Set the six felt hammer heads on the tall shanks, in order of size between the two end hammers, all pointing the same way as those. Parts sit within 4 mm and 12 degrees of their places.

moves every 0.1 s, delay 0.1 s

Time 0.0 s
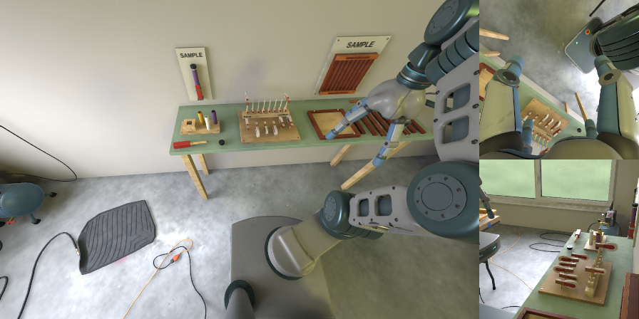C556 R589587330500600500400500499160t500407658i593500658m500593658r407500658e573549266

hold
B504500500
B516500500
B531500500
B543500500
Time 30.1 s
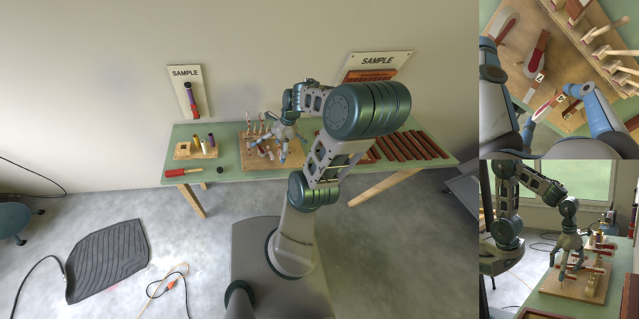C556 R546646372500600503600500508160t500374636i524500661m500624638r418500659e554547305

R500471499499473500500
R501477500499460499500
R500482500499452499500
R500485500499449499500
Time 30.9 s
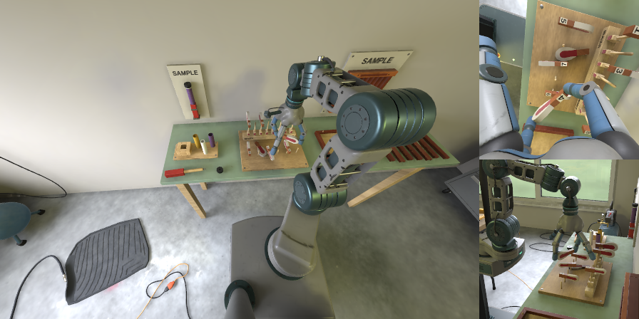C556 R546629372499600502537499593160t500374636i524500661m500624638r418500659e558547301

R497487505500448499500
R496489508500447499500
R495491510500447499500
R494493512500448499500
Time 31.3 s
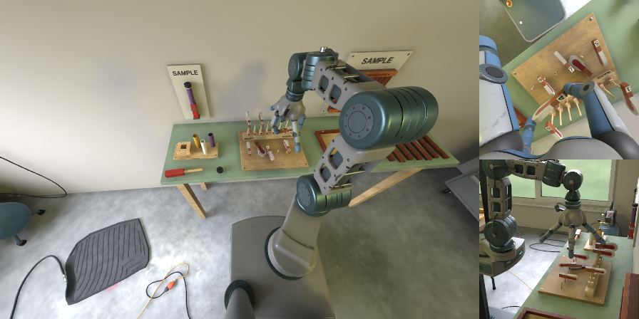C556 R545624374499600501462499593160t500374636i524500661m500624638r418500659e560547303

R493495513501448499500
R493498514501448499500
R493499514501449499500
R491500518501456499500
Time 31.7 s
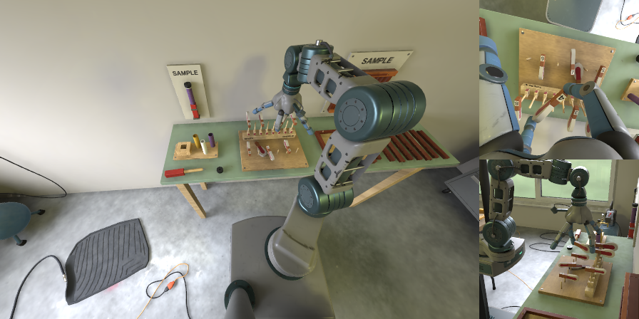C556 R543621379500600501409499541160t500374636i524500661m500624638r418500659e560548309

R489501522501467500500
R485503530501482500500
R483506535
R487515526500499500500e491511526
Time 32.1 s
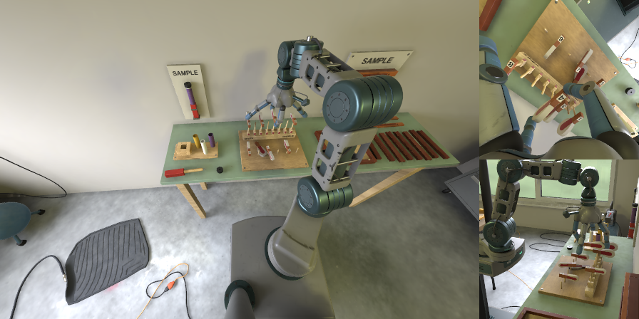C556 R537622390499600501400499492160t500374636i524500661m500624638r418500659e554552322

R494521512e497508514
R500517502e501503504
R500509500
R499505500
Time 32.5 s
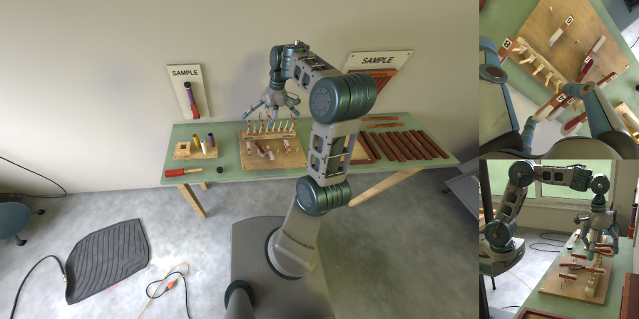C556 R534628395499600501400499492160t500374636i524500661m500624638r418500659e553554326

R500503500
hold
hold
R500500500
hold
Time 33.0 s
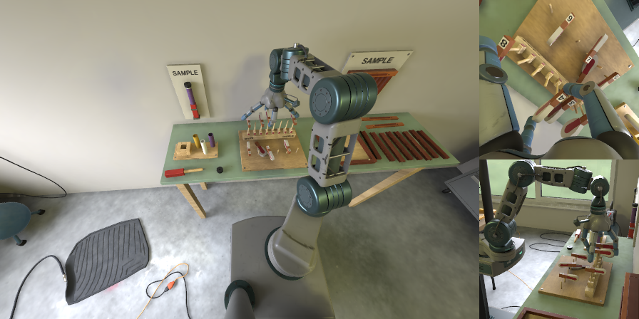C556 R534630395499600501400499492160t500374636i524500661m500624638r418500659e554554326

hold
R500501500499500499500
R500503500498500499500
R499504500
R500504500
R500503500
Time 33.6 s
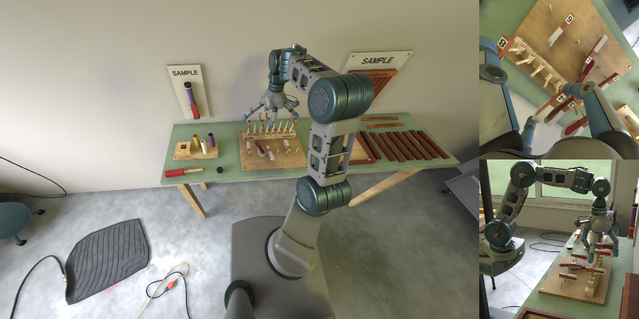C556 R534631395500600499400500492160t500374636i524500661m500624638r418500659e553555327

R500504500
hold
hold
hold
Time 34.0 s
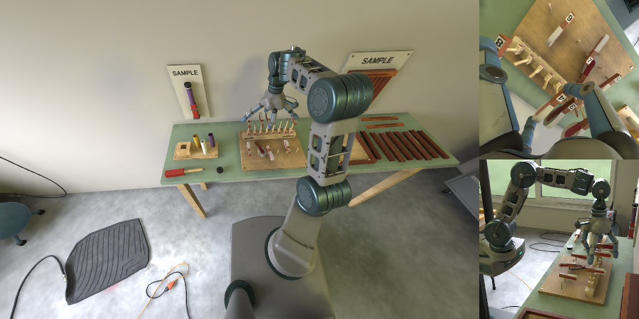C556 R534632395500600499400500492160t500374636i524500661m500624638r418500659e553555327

R500503500
R500505500
R500504500
hold
